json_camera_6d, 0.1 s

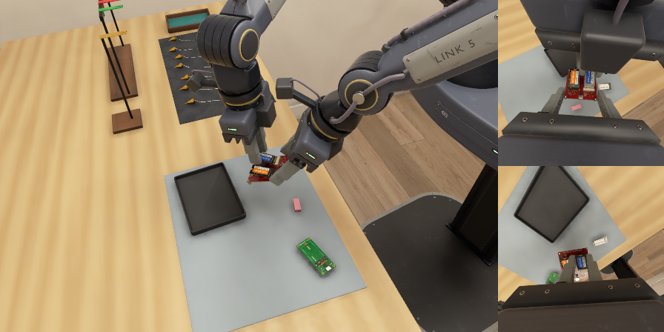R 16 -26 694, 21 67 71, 36 -73 58, 21. L 61 -4 673, -45 48 75, 31 -71 63, 63. Camera 603, -6 -68 -73
{"right": {"position": [0.016, -0.026, 0.694], "rotation": [-0.910, -0.136, 0.391, 0.359, -0.728, 0.583], "gripper": 0.021}, "left": {"position": [0.061, -0.004, 0.673], "rotation": [-0.837, -0.519, -0.170, 0.311, -0.709, 0.633], "gripper": 0.063}}

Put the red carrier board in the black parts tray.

{"right": {"position": [0.020, -0.024, 0.693], "rotation": [-0.910, -0.131, 0.394, 0.358, -0.729, 0.584], "gripper": 0.011}, "left": {"position": [0.060, -0.005, 0.673], "rotation": [-0.836, -0.521, -0.174, 0.310, -0.709, 0.633], "gripper": 0.053}}
